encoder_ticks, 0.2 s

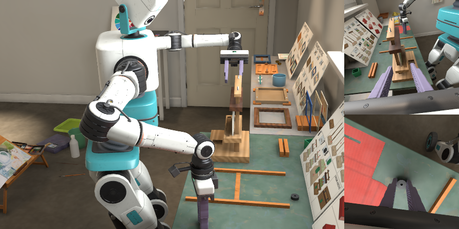R joints 91 109 -120 122 -106 66 -164, 233 -484 14, 0 0 -100, 1 100 0, 26. L joints 77 50 -75 65 140 -92 90, 496 196 237, -24 -83 -50, -96 27 0, 50. Torso joints 345. Base. Camera 62 -1485 796, 8 92 -38, 99 -11 -4
3087,3292,688,3432,839,2801,184,26,2921,2612,1198,2786,3643,1001,3070,50,345,0,0,2048

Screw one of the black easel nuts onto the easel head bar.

3087,3293,691,3433,840,2803,184,0,2921,2612,1198,2786,3643,1001,3070,50,345,0,0,2048
